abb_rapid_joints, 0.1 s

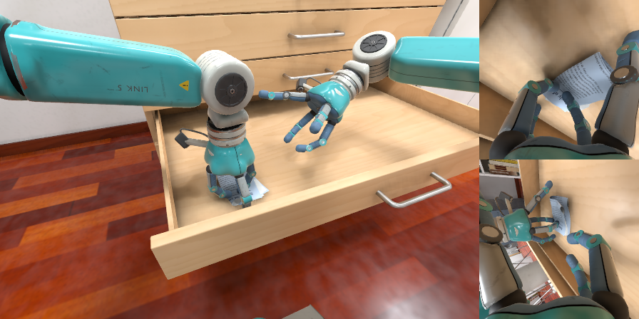R joints 35 58 -19 96 109 -73 140, 457 -249 373, -12 80 -59, -63 -52 -57, 114, tips 0 -102 102, 24 0 123, 0 25 123, -101 0 104. L joints 92 3 -83 68 -114 75 93, 427 -112 295, -3 -4 -100, 99 10 -3, 126, tips 0 96 109, 9 0 121, 0 -53 123, -15 0 123. Torso joints 17. Camera 163 -29 606, 72 -27 -64, -34 -94 0
T_ROB_R: MoveAbsJ [35.0,57.6,-19.3,96.3,108.7,-72.9,140.3], vmax, fine, tool0;
T_ROB_R: g_MoveTo 114.1;
T_ROB_R: Set_thumb [0.0,-102.4,102.1];
T_ROB_R: Set_index [24.4,0.0,123.1];
T_ROB_R: Set_middle [0.0,25.1,122.9];
T_ROB_R: Set_ring [-100.7,0.0,104.1];
T_ROB_L: MoveAbsJ [92.1,3.1,-83.1,68.1,-114.0,75.0,93.4], vmax, fine, tool0;
T_ROB_L: g_MoveTo 126.1;
T_ROB_L: Set_thumb [0.0,95.9,108.7];
T_ROB_L: Set_index [8.7,0.0,120.9];
T_ROB_L: Set_middle [0.0,-52.8,123.2];
T_ROB_L: Set_ring [-15.3,0.0,122.9];
Set_torso [16.5];

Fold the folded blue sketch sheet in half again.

T_ROB_R: g_MoveTo 114.2;
T_ROB_R: Set_thumb [0.0,-102.8,102.3];
T_ROB_R: Set_index [24.7,0.0,123.2];
T_ROB_R: Set_middle [0.0,25.2,122.9];
T_ROB_R: Set_ring [-101.3,0.0,103.5];
T_ROB_L: MoveAbsJ [92.5,3.4,-82.9,68.8,-113.8,75.5,93.7], vmax, fine, tool0;
T_ROB_L: Set_thumb [0.0,95.5,108.9];
T_ROB_L: Set_index [12.8,0.0,123.0];
T_ROB_L: Set_middle [0.0,-52.9,123.6];
T_ROB_L: Set_ring [-15.0,0.0,123.0];
